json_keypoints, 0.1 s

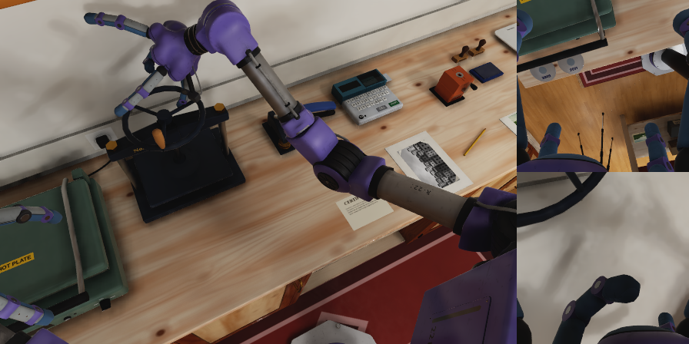R 906 -289 400, 81 30 -51, 48 17 86, 195, tips 0 -143 159, 140 0 161, 0 140 161, 26 0 113. L 767 204 446, 2 -9 -100, -12 -99 8, 195, tips 0 110 179, 110 0 179, 0 -110 179, -110 0 179. Camera 348 126 979, 24 -45 -86, -88 -48 0
{"right": {"points": [809.5, -324.7, 461.5, 854.3, -307.4, 307.6, 957.8, -269.8, 492.8], "thumb": [0.0, -142.5, 158.8], "index": [139.9, 0.0, 160.8], "middle": [0.0, 139.7, 160.7], "ring": [25.8, 0.0, 113.4]}, "left": {"points": [764.9, 214.2, 566.0, 754.1, 97.3, 455.4, 779.9, 310.4, 437.5], "thumb": [0.0, 109.8, 178.8], "index": [109.9, 0.0, 178.8], "middle": [0.0, -109.9, 178.8], "ring": [-109.9, 0.0, 178.8]}}

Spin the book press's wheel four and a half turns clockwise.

{"right": {"points": [772.7, -305.6, 459.5, 816.1, -289.3, 305.1, 920.6, -248.6, 489.0], "thumb": [0.0, -137.5, 160.8], "index": [140.1, 0.0, 160.6], "middle": [-0.3, 140.2, 161.1], "ring": [25.5, 0.0, 113.5]}, "left": {"points": [764.7, 214.4, 566.0, 754.1, 97.7, 455.3, 779.9, 310.8, 437.6]}}
